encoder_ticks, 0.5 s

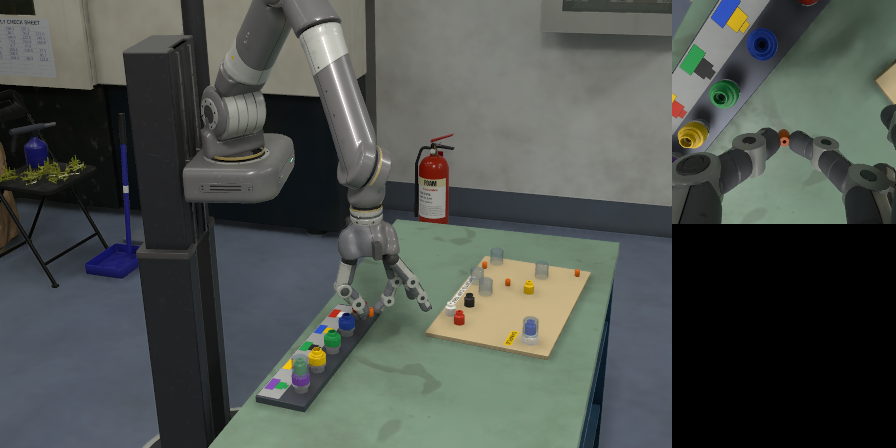R joints 45 34 -4 114 -3 37 -86, 396 -363 934, 3 1 -100, 92 40 3, 6, tips 0 -16 175, 30 94 177, 0 14 178, -30 100 175. Torso joints 836. Base. Camera 561 -1900 1718, -14 92 -37, 99 13 -3
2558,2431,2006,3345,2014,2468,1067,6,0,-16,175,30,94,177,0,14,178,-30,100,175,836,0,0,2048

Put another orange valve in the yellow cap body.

2713,2447,2009,3325,2003,2476,921,0,0,-7,172,30,95,177,0,0,172,-30,100,175,835,0,0,2048
